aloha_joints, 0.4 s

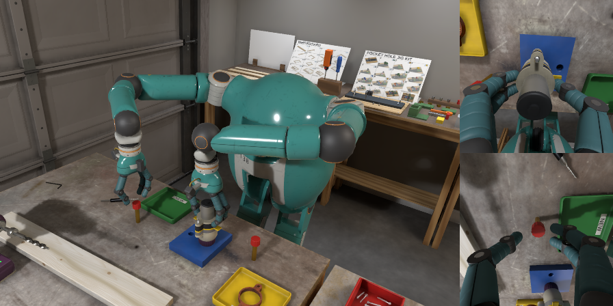R joints 89 63 -71 97 94 -88 -126, 492 -217 100, -1 0 -100, -100 0 1, 42, tips 0 -30 146, 12 29 147, -12 28 146. L joints 106 40 -83 94 -80 84 -15, 454 27 115, 0 2 -100, -1 -100 -2, 50, tips 0 34 145, 12 -33 146, -12 -33 146. Torso joints 471. Base. Camera 1101 511 721, -75 -48 -45, -56 83 4
[1.855, 0.693, -1.449, 1.637, -1.397, 1.459, -0.265, 0.40, 0.000, 0.034, 0.145, 0.012, -0.033, 0.146, -0.012, -0.033, 0.146, 1.561, 1.100, -1.243, 1.694, 1.638, -1.542, -2.206, 0.33, 0.000, -0.030, 0.146, 0.012, 0.029, 0.147, -0.012, 0.028, 0.146, 0.471, 0.000, 0.000, 0.000]

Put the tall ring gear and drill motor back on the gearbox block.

[1.853, 0.692, -1.450, 1.637, -1.400, 1.457, -0.265, 0.28, 0.000, 0.022, 0.143, 0.012, -0.024, 0.145, -0.012, -0.024, 0.145, 1.545, 1.094, -1.248, 1.700, 1.624, -1.527, -2.200, 0.27, 0.000, -0.026, 0.146, 0.012, 0.024, 0.147, -0.012, 0.025, 0.147, 0.471, 0.000, 0.000, 0.000]
